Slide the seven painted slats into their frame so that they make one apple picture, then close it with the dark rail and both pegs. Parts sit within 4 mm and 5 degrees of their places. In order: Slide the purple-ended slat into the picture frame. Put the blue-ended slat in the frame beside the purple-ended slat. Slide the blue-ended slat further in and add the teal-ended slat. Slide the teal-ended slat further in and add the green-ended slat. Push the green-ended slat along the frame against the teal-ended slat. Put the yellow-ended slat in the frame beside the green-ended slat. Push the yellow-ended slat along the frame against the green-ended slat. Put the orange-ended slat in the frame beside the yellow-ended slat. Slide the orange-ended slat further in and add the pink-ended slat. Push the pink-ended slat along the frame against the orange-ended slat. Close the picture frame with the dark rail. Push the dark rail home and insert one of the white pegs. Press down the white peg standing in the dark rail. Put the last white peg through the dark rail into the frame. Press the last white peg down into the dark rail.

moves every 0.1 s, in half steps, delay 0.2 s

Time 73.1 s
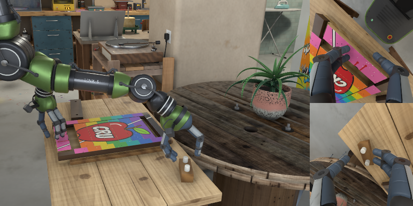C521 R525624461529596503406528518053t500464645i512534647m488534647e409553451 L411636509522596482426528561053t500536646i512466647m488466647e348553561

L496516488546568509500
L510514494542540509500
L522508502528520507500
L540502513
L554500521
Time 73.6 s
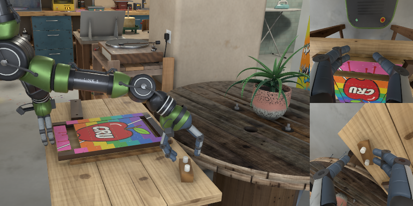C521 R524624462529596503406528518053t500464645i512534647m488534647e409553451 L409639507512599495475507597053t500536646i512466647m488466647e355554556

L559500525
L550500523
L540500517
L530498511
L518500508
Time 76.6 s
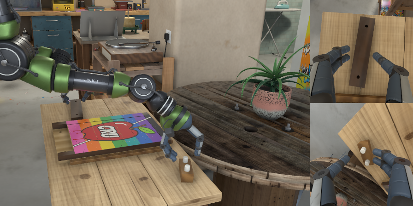C521 R524624462529596503406528518053t500464645i512534647m488534647e409553451 L414631585480587545594504534053t500536646i512466647m488466647e328549552

L500530492480504492500
L500542490472504491500
L502548492470504489500
L502544496474504489500
L500538498480504490500
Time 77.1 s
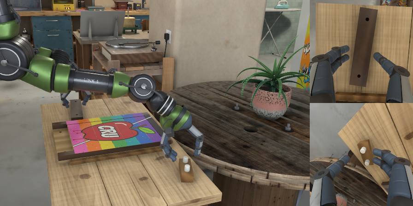C521 R524624462529596503406528518053t500464645i512534647m488534647e409553451 L414636583484592536595504532056t500537646i512464647m488464647e328549550

L500526500
L498514500
hold
hold
hold
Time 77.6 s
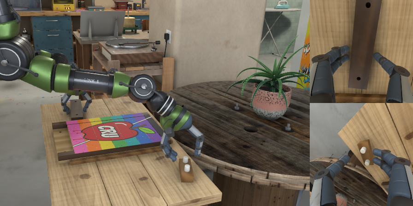C521 R524624462529596503406528518053t500464645i512534647m488534647e409553451 L415642583489596526595503530056t500537646i512464647m488464647e329549546

Lt500495500i500505500m500504500
Lm500505500
Lt500495500i500505500m500505500
Lt500494500i500506500m500505500
Lt500494500m500505500
Lt500494499i500505499m500505499
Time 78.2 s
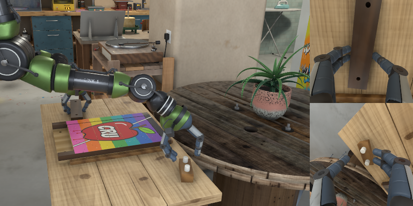C521 R524624462529596503406528518053t500464645i512534647m488534647e409553451 L415642583489596526595503530047t500533646i512469647m488468647e329549546

Lt500481494i500515496m500515496
Lt500469487i500525491m500524492
L498496498500498500500t500466485i500528490m500527491
L498480498504496502500t500466485i500529490m500528491
L500460496508494504500m500529491
L498432484514496506500i500530490
L497414462516498508500m500529490
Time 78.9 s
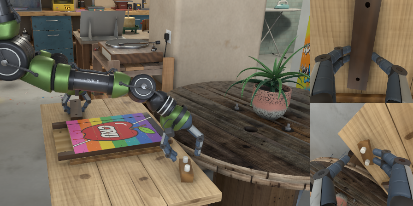C521 R524624462529596503406528518053t500464645i512534647m488534647e409553451 L415642583488596526595503530042t500529645i512470647m488469646e329549546

L492424422514502510500
L490448382508506510500
L487474352504508510500
L487488338502508510500
L486496332
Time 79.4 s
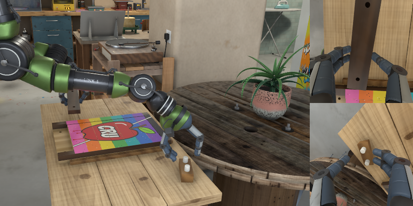C521 R524624462529596503406528518053t500464645i512534647m488534647e409553451 L414628573483593534595506531042t500529645i512470647m488470646e325548555

L486500328502502506500
L486500328504500504500
L486500332504496502500
L495500340506492498500
L503502352506488496500
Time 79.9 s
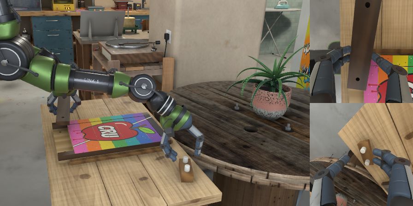C521 R524624462529596503406528518053t500464645i512534647m488534647e409553451 L412627541481591537596509528042t500529645i512470647m488470646e340551566

L513502368504486494500
L522502384504486494500
L524502403502486496500
L522500426502488498500
L515500452
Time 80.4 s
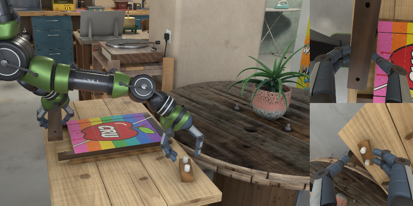C521 R524624461529596503406528518053t500464645i512534647m488534647e409553451 L413628513481590539594505535042t500529645i512470647m488470646e358554553

hold
hold
hold
hold
R500502502500500506500t500504500i500496500m500496500 L500512504496498502500
